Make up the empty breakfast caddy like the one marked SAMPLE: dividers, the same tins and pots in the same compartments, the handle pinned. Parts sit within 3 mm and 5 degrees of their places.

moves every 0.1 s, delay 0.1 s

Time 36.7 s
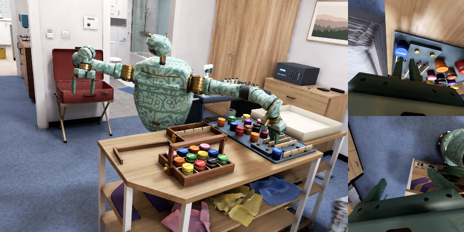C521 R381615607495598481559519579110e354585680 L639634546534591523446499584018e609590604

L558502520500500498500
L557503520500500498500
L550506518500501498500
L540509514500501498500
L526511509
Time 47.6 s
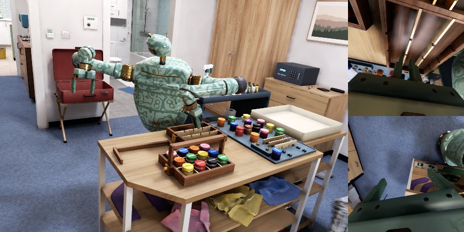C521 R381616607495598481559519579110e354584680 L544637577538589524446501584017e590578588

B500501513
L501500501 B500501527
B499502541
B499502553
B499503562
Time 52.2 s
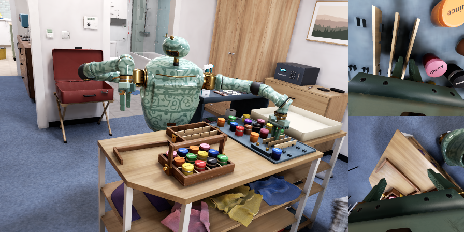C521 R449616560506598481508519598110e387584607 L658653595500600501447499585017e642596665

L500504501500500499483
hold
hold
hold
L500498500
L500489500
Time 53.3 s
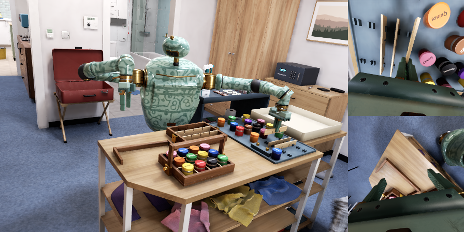C521 R449616560505598481508519598110e387584607 L655638595501600500450500587004e642593665

L447478502500524501500
L441489503500527502500
L438495504501528502500e498495494
L437497504501527502500e496492489
L437498503501528502500
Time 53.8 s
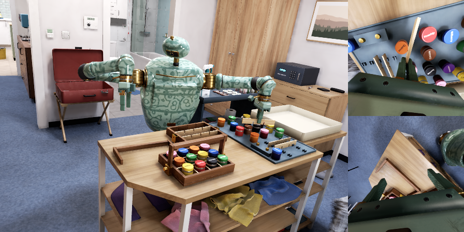C521 R449616560505598481508519598110e387584607 L626629595500600500494500600004e641589665

L437499503501528502500
L437501504501528503500
L437502504501528503500
L437503504501528502500
L437504504500527502500
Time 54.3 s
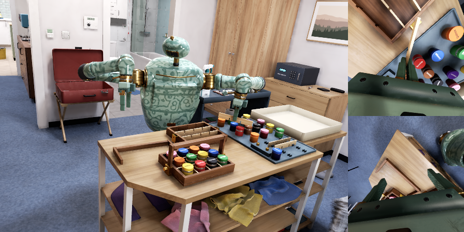C521 R449616560505598481508519598110e387584607 L593629595498600502544499590004e637586653

L437505504501528502500
L440507504501527502500
L447513503501523502500
L457517503500518502500
L473519502500512501500
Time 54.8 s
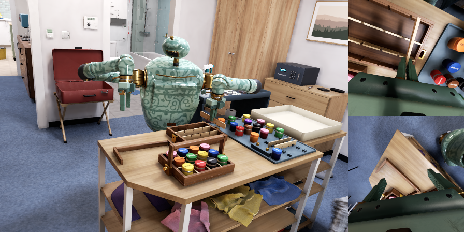C521 R449616560505598481508519598110e387584607 L563634596498600505579499561004e625587633

L488518502500506501500
L496513501
L499507501
hold
hold
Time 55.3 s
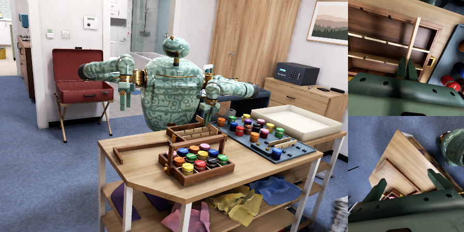C521 R449616560506598481508519598110e387584607 L558641596497600505584500554004e622593628

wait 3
L500503501499500499500
L500506502
L500506502499500500500
L501505501
L500504501
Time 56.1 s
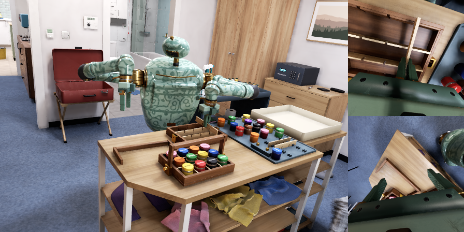C521 R449616560506598481508519598110e387584607 L558643596498600504584500554004e622594629

L500503501501500500500
L501502501
hold
L501501501
L501501502
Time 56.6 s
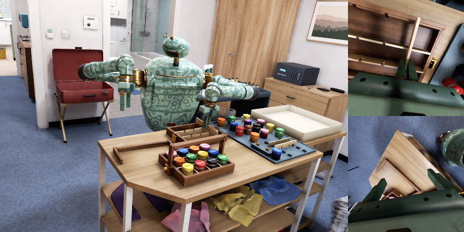C521 R449616560506598481508519598110e387584607 L558644596498600505584499554004e622596629

L502502501499500500500
L501503500
L501504499498499499500
L500504499498499498500
L499502499
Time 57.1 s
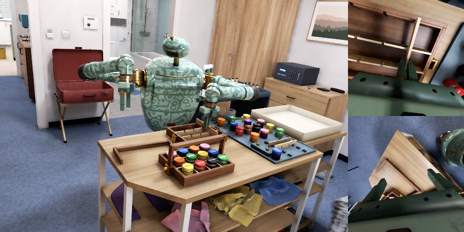C521 R449616560506598481508519598110e387584607 L559646596498600502584500554004e623597629

L499502499498500499500
L498502499
hold
L499501500499500499500
L499502501
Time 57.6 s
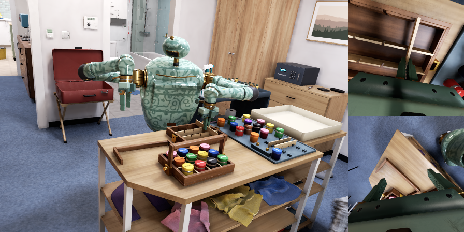C521 R449616560505598481508519598110e387584607 L558647596500600500584500554004e622597629

L500503501499500500500
L500504501
L501503501
hold
hold
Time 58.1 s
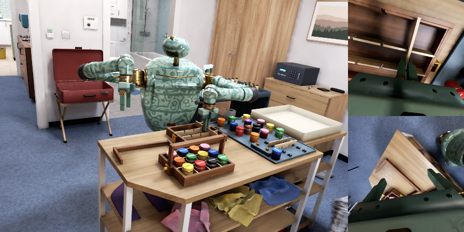C521 R449616560506598481508519598110e387584607 L558649596501600499584500554004e622598629

hold
L500504500
L500509500499500500500
L500508500
L500505501499500499513
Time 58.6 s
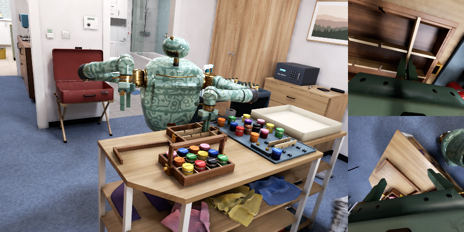C521 R449616560506598481508519598110e387584607 L558651596501600498584500554004e622600629

hold
L500501501500500500500
hold
L500498500
L499489500
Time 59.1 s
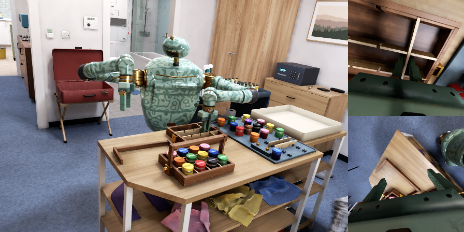C521 R449616560506598481508519598110e387584607 L558652596501600498584500554017e622601629

L500478500
L506466500500498500500
L515461499500494500500
L532469496500486500500
L550481494500478500500
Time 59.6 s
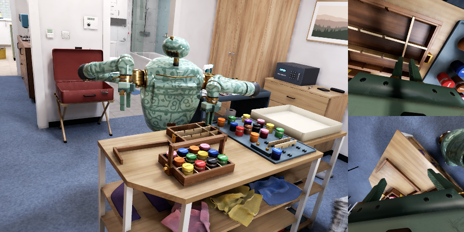C521 R449616560506598481508519598110e387584607 L563638596501600498580500560017e624591631

L559490493500475500500
L560495493501474500500
L560496493501474500500
L561497493500474500500
L561498493500474499500
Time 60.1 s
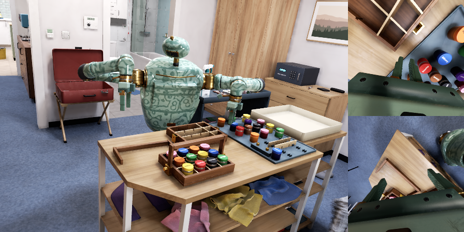C521 R449616560506598481508519598110e387584607 L594633593501600499544500590017e636588649

L561499493500474499500
L561500492500474500500
L561501493500474500500
L561502493500474499500
L560503492500474499500
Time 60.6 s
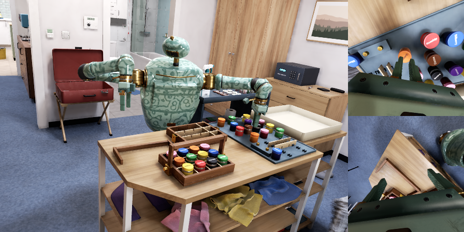C521 R449616560506598481508519598110e387584607 L627633590500600500497500600017e640589660

L559505492500474499500
L558506493500475499500
L551508494500479499500
L541510494499483499500
L526512496499488499500
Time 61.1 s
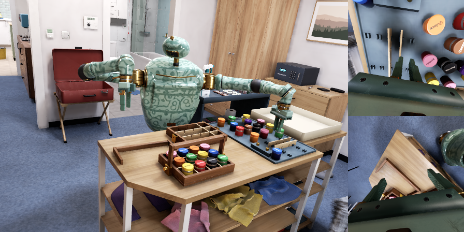C521 R449616560506598481508519598110e387584607 L657636588499600500454499589017e639591657

L513512498500494499500
L505507499
hold
hold
hold
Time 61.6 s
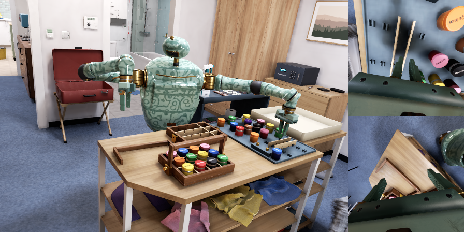C521 R449616560506598481508519598110e387584607 L663640587500600500447500585017e639593655

hold
L499508500
L499517499
L499523499
L499525500
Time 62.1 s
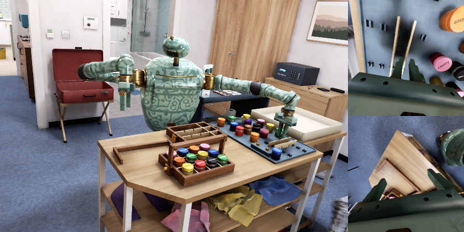C521 R449616560506598481508519598110e387584607 L663645587500600500447500585017e639594655

L500521501
L500514501
L500508500
L500505500499500500483
hold
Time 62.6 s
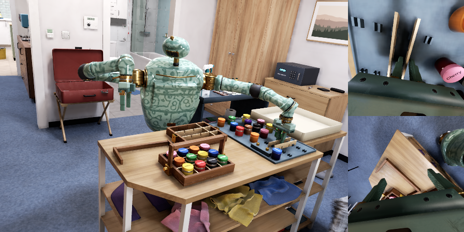C521 R449616560506598481508519598110e387584607 L662654587500600500447500585017e639598655

hold
hold
L500497501
L500488501
L499476500
L497463500501501500500
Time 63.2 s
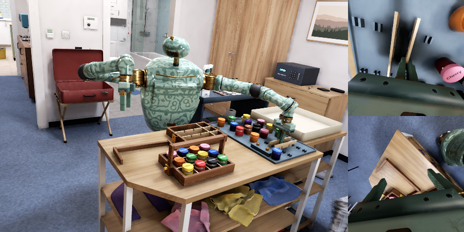C521 R449616560505598481508519598110e387584607 L663652587500600499447501585004e639598655

L493454501501503500500e498479500
L475457502500510500500
L456467502500517500500
L444480503500521501500
L439490503501523502500
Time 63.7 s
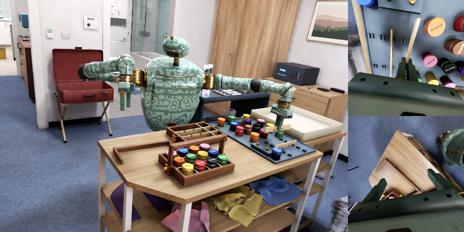C521 R449616560505598481508519598110e387584607 L652632587501600499460501592004e639589657

L436495503501524502500
L436497503500524502500
L435498503500524502500
L435499504501524502500
L435500504501524502500
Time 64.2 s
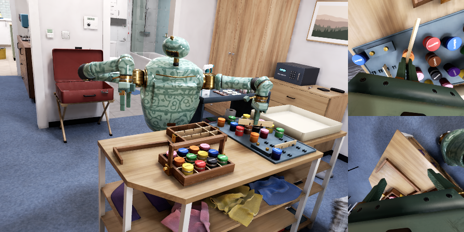C521 R449616560505598481508519598110e387584607 L619629587499600499502501600004e638588655

L436501503501524502500
L435501503501524502500
L435502504501524502500
L436503504500524502500e477496469
L436503504500524502500e473498467
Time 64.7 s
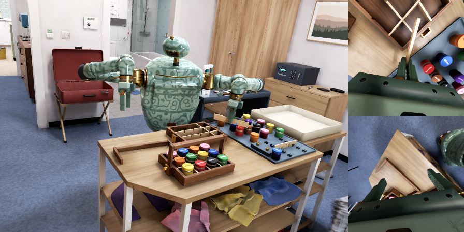C521 R449616560505598481508519598110e387584607 L585629587498600502545499589004e631587641

L436504504501524501500
L438507503501524501500
L445512503500521502500
L455516503500516502500
L472518502500510501500
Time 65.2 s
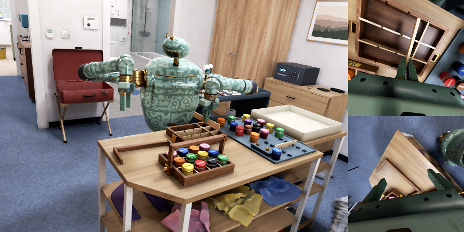C521 R449616560505598481508519598110e387584607 L552633587498600504578499562004e614588623

L486518501500505501500
L496513501500502501500
L499507501
L500503500
hold
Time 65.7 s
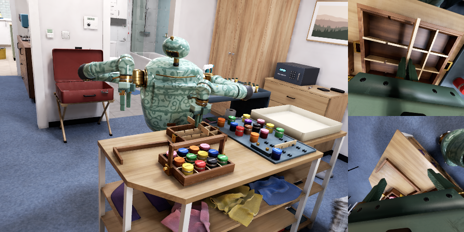C521 R449616560505598481508519598110e387585607 L544640588497600505584500554004e609594618

hold
L500499501
hold
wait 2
L501503501
L501507502
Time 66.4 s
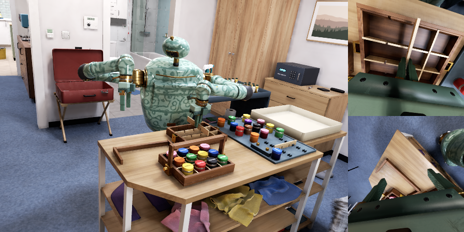C521 R449616560506598481508519598110e387585607 L544641588497600505584500554004e609594618

L500507502
L500505501
L500503501
L500503501
L501502501501499501500
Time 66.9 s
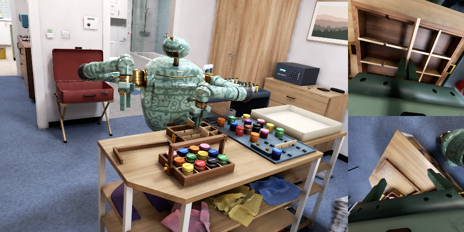C521 R449616560506598481508519598110e387585607 L545644588497600505584500554004e610596618

L502501501
L502501501500500500500
L502502501
L501502501499500499500
L501503500498499499500
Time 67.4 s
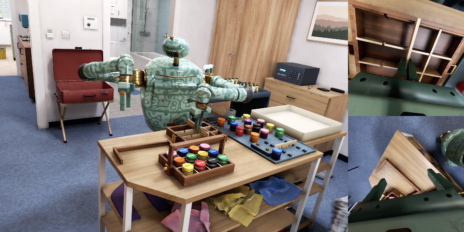C521 R449616560506598481508519598110e387585607 L545645588497600505584500554004e610597619

L501503499498499499500
L501503499498500499500
L500503499
L499502499499499499500
L498502499
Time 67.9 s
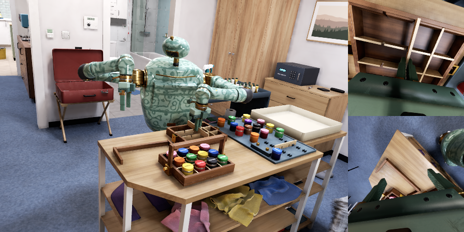C521 R449615560506598481508519598110e387585607 L545647588498600502584501554004e610598619

L498503499498500499500
L499502500
L500502501499500499500
L500503501
L500504501499500500500
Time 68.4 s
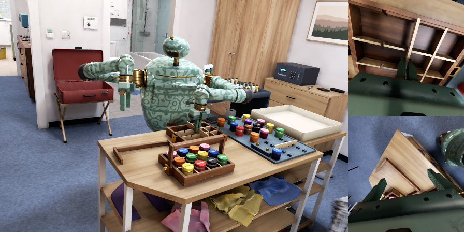C521 R449616560506598481508519598110e387585607 L545648588500600500584500554004e610598618

hold
hold
L500499501
hold
L500501501
L500505501
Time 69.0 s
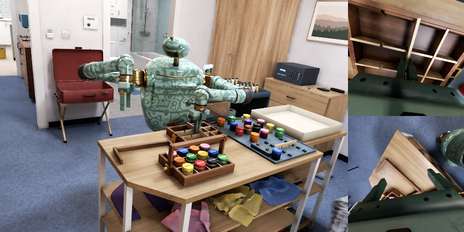C521 R449616560506598481508519598110e387585607 L545649588500600499584500554004e610599619

L500510501499500499500
L500510501
L500506501499500499513
L500503500
hold
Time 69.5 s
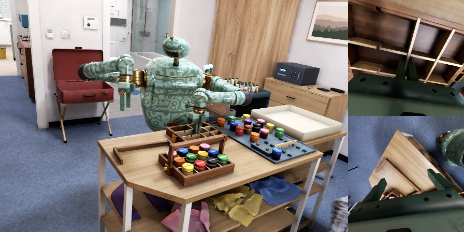C521 R449616560506598481508519598110e387585607 L545653588501600498584500554017e610602619

hold
L500497501
L500488501
L501477501
L506465500500498500500
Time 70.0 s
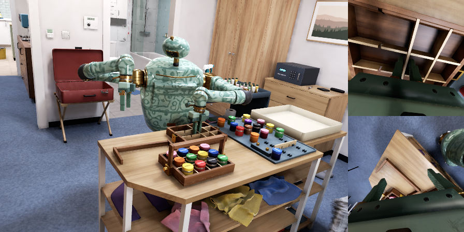C521 R449616560506598481508519598110e387585607 L545650588501600498584500554017e610600618

L514459498499495499500
L533467495498488498500
L552481493497481496500
L563491493496478495500e533493529
L565494493496477495500
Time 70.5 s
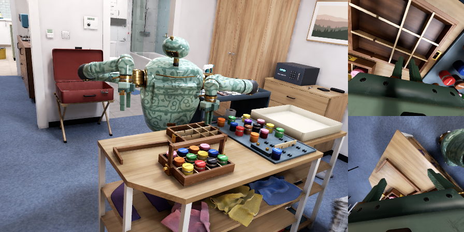C521 R449616560506598481508519598110e387585607 L562635586506600495571499571017e617587625

L564495492496477494500
L564496492496477494500
L564497493497477494500
L565499494498477493500
L565499493498477492500
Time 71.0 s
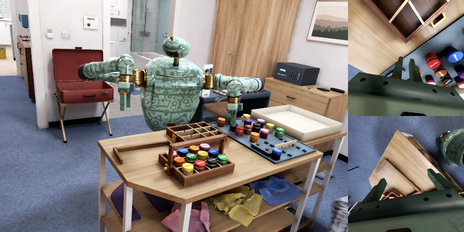C521 R449616560506598481508519598110e387585607 L597633584518598494535499594017e631585641

L565499493498477492500
L565500494499477493500
L564501494499477493500
L565502495500476492500
L564503495500477492500
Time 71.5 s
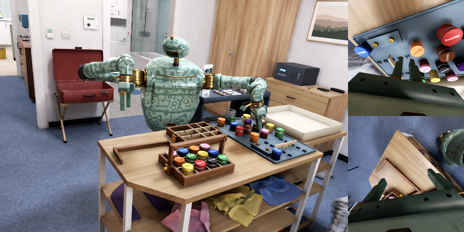C521 R449616560506598481508519598110e387585607 L631633581530595504492499600017e635586648

L563504495501477492500
L561505495501478493500
L554507496501481494500
L543510497501484494500
L527512498501490495500
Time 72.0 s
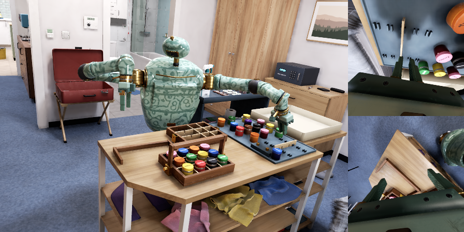C521 R449616560505598481508519598110e387585607 L663636580536591520453499588017e632589642

L513512498500496497500
L505508499500499499500
hold
hold
hold
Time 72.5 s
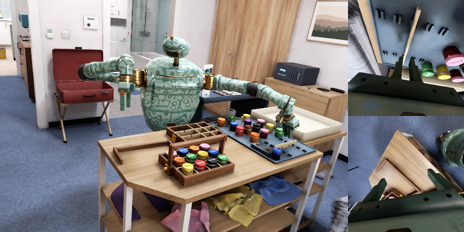C521 R449616560506598481508519598110e387584607 L669640580537590523447500585017e628592636

hold
L500509500
L501518500
L501524500
L500525500499500499500
L500521500
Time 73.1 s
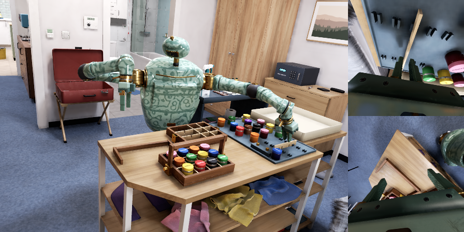C521 R449616560506598481508519598110e387585607 L669646580537590523447500585017e628595636

L500516500
L499509500
L500505501500500500483
hold
hold
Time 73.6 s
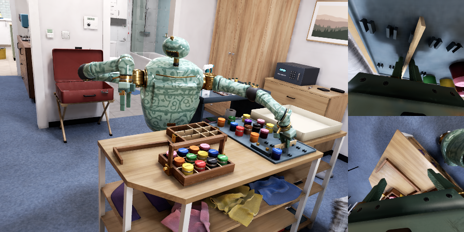C521 R449616560506598481508519598110e387584607 L669654580538590523447501585016e628599636

hold
L499497500
L499488500
L499476500
L498461501500501500500
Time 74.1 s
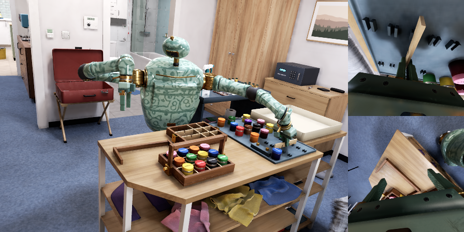C521 R449616560505598481508519598110e387585607 L669651579538590523447501585005e628598636

L492453501500503500500
L474458501500508501500e506475512
L455468502500514501500
L443481503501519501500
L438492502501521501500
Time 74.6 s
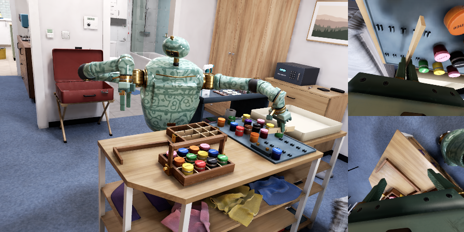C521 R449616560506598481508518598110e387584607 L655631579541590515462502592005e631587642

L436497502501521501500
L435498502501520502500
L434498502501521502500
L434499502501522502500
L434499502500521502500
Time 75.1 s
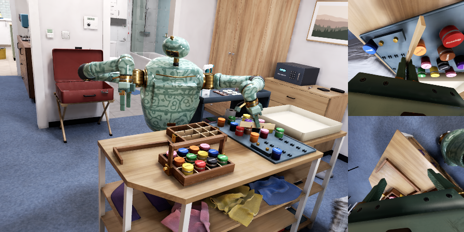C521 R449616560505598481508518598110e387584607 L621629579543590500500500600005e631583643

L434500503500521502500
L434501503501521501500
L433502502501522501500
L433502502501522502500
L434503503501521502500
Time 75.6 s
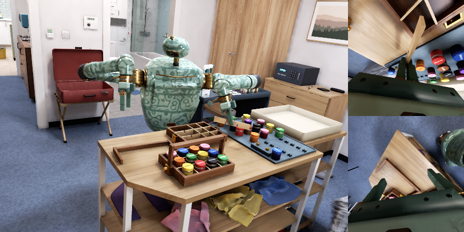C521 R449616560505598481508519598110e387584607 L586629578538591484539500592005e623580633

L434503503501521501500e468505472
L433504503501521501500e465508472
L433505503501521502500e461507474
L435506503500521502500
L441510504500519502500
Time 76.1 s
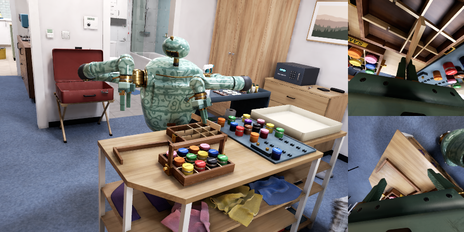C521 R449616560505598481508519598110e387584607 L551631578529592473571499570005e605581618

L450514503500516501500
L467517501500511501500
L483518501500506501500
L494514501
L499508501
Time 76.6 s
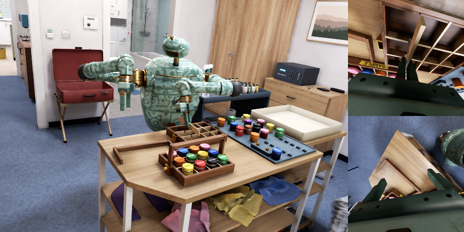C521 R449616560505598481508519598110e387584607 L532639578521592468584499554005e591588610

hold
hold
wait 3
L501504499
L501508498499499499500
L501508498
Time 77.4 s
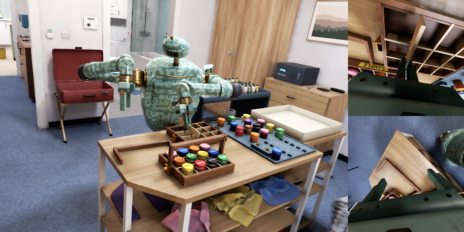C521 R449616560506598481508519598110e387584607 L532641578521592467584500554005e591590610

L500505500500500500500
L500503501e502508500
L501503501501500501500
hold
L501501501
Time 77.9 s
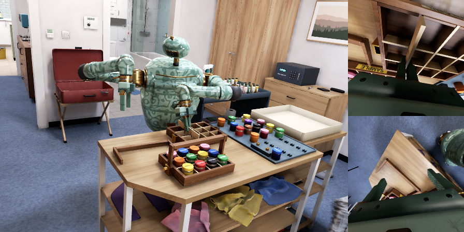C521 R449616560506598481508519598110e387584607 L533645578521592468584500554005e591594609

L501501502
L502502501
L502503500499500499500
L501503500
L501503500498499499500
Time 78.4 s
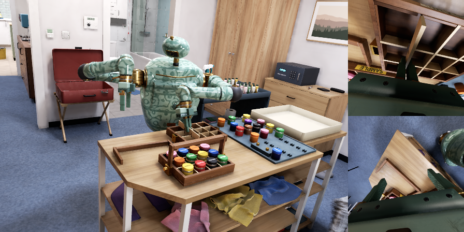C521 R449616560506598481508519598110e387584607 L533646578521592467584500554005e592595610

L500503499498499499500
L500502499498499499500
L499502499
L499502498498500499500
L498502498
